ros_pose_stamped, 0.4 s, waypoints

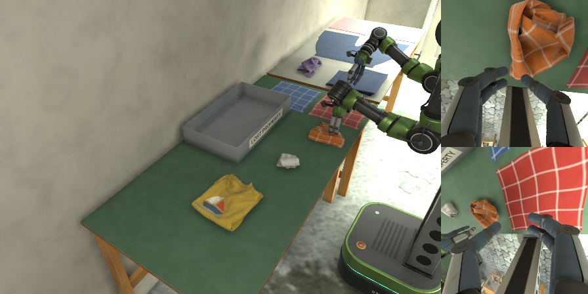R 465 -186 182, 13 38 -92, -13 -91 -39, 44, tips 0 -31 146, 12 30 147, -12 30 146. L 409 106 89, 0 0 -100, 6 -100 0, 21, tips 0 19 145, 12 -19 146, -12 -19 146. Base. Camera 50 1399 1004, 49 -61 -62, -80 -60 -4
right_pose: {position: {x: 0.4646, y: -0.1857, z: 0.1825}, orientation: {x: -0.976, y: 0.078, z: -0.052, w: 0.197}}
right_gripper: {position: 0.0444}
right_thumb: {thumb_x: 0.0000, thumb_y: -0.0313, thumb_z: 0.1456}
right_index: {index_x: 0.0115, index_y: 0.0304, index_z: 0.1466}
right_middle: {middle_x: -0.0115, middle_y: 0.0300, middle_z: 0.1464}
left_pose: {position: {x: 0.4089, y: 0.1058, z: 0.0886}, orientation: {x: 1.000, y: 0.029, z: 0.002, w: 0.000}}
left_gripper: {position: 0.0210}
left_thumb: {thumb_x: 0.0000, thumb_y: 0.0193, thumb_z: 0.1447}
left_index: {index_x: 0.0115, index_y: -0.0187, index_z: 0.1461}
left_middle: {middle_x: -0.0115, middle_y: -0.0189, middle_z: 0.1461}
base: {forward: 0.0000, left: 0.0000, turn_left: 0.000}

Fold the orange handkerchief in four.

right_pose: {position: {x: 0.4641, y: -0.1540, z: 0.1769}, orientation: {x: -0.964, y: 0.045, z: -0.077, w: 0.252}}
right_gripper: {position: 0.0450}
right_thumb: {thumb_x: 0.0000, thumb_y: -0.0318, thumb_z: 0.1455}
right_index: {index_x: 0.0115, index_y: 0.0303, index_z: 0.1460}
right_middle: {middle_x: -0.0115, middle_y: 0.0302, middle_z: 0.1464}
left_pose: {position: {x: 0.3858, y: 0.1059, z: 0.0351}, orientation: {x: 1.000, y: 0.025, z: 0.001, w: 0.000}}
left_gripper: {position: 0.0257}
left_thumb: {thumb_x: 0.0000, thumb_y: 0.0220, thumb_z: 0.1455}
left_index: {index_x: 0.0115, index_y: -0.0207, index_z: 0.1462}
left_middle: {middle_x: -0.0115, middle_y: -0.0209, middle_z: 0.1462}
base: {forward: 0.0000, left: -0.0001, turn_left: 0.000}
